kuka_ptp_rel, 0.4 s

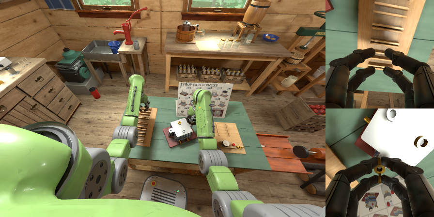R joints -14 9 39 63 123 143 64, 540 -88 154, 0 -1 -100, 29 96 -1, 0, tips 18 -7 146, 18 7 146, -18 7 146, -18 -8 146. L joints 10 8 46 56 56 -142 -31, 556 283 170, 0 0 -100, -23 97 0, 14, tips 18 15 146, 18 -15 146, -18 -15 147, -18 15 147. Torso joints 803. Base. Camera 106 18 841, 58 14 -80, 24 -97 0

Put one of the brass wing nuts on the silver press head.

R: PTP_REL {A1 0.00, A2 -0.49, A3 0.14, A4 0.38, A5 -0.04, A6 0.05, A7 -0.04}
R: GRIP(2.0)
R: SET_thumb({thumb_x -0.1, thumb_y -18.1, thumb_z 8.0})
R: SET_index({index_x 0.0, index_y 23.3, index_z 12.1})
R: SET_middle({middle_x 0.0, middle_y 23.3, middle_z 13.0})
R: SET_ring({ring_x 0.0, ring_y -24.6, ring_z 11.3})
L: PTP_REL {A1 0.00, A2 -0.06, A3 0.06, A4 0.04, A5 0.03, A6 -0.04, A7 0.03}
